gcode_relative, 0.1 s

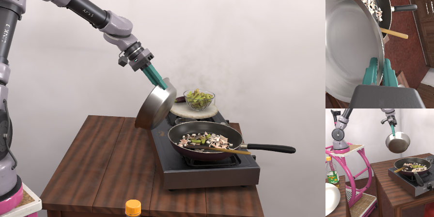R 848 -72 384, 37 -54 -76, 10 -79 61, 8. Camera -91 -1109 847, 63 69 -36, 75 -66 3

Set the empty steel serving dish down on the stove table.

G91 G1 X-18.6 Y11.5 Z-4.8 A3.5 B1.6 C1.6 S0.3
